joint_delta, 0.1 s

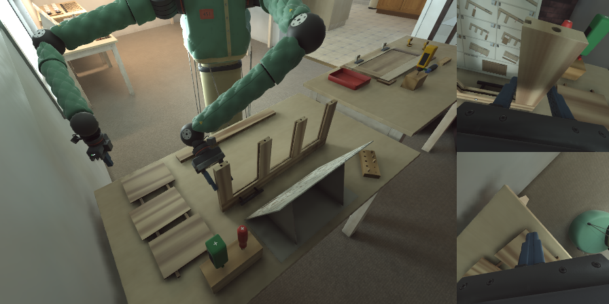R joints 58 73 -81 105 76 -72 -59, 653 -527 111, 0 0 -100, -100 -3 0, 0. L joints 88 5 -123 87 37 -90 -49, 856 -55 149, 73 44 -52, 52 -86 0, 55. Torso joints 829. Base. Camera 1365 -35 782, -72 2 -69, 9 99 -7

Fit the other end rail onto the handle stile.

R501501501501501499500501 L498504504500506509497490 T499 B500500500
